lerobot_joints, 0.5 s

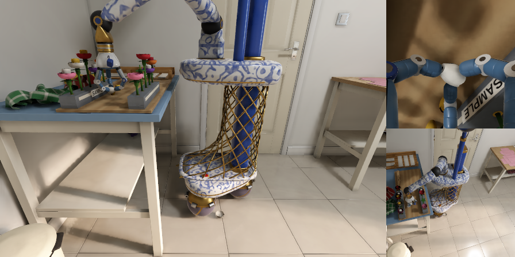R joints -66 65 -49 82 54 58 7, 497 330 850, 0 1 -100, 100 -4 0, 25, tips 0 -20 132, 18 10 133, -17 10 132. Torso joints 573. Base. Camera 167 1120 1015, -1 -92 -39, -100 1 1
{"j1.pos": -65.8, "j2.pos": 64.9, "j3.pos": -48.7, "j4.pos": 81.7, "j5.pos": 53.8, "j6.pos": 58.0, "j7.pos": 6.8, "grip.pos": 17, "thumb_x.pos": 0.0, "thumb_y.pos": -20.5, "thumb_z.pos": 132.4, "index_x.pos": 18.2, "index_y.pos": 9.7, "index_z.pos": 132.7, "middle_x.pos": -17.3, "middle_y.pos": 9.6, "middle_z.pos": 132.5, "t1.pos": 572.9, "forward.pos": 0.0, "left.pos": 0.0, "turn_left.pos": 0.0}

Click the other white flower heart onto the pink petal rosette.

{"j1.pos": -64.9, "j2.pos": 60.1, "j3.pos": -52.8, "j4.pos": 98.6, "j5.pos": 58.9, "j6.pos": 53.7, "j7.pos": 9.8, "grip.pos": 7, "thumb_x.pos": 0.0, "thumb_y.pos": -17.0, "thumb_z.pos": 130.5, "index_x.pos": 11.2, "index_y.pos": 6.2, "index_z.pos": 128.6, "middle_x.pos": -10.7, "middle_y.pos": 5.9, "middle_z.pos": 128.7, "t1.pos": 573.0, "forward.pos": 0.0, "left.pos": 0.0, "turn_left.pos": 0.0}
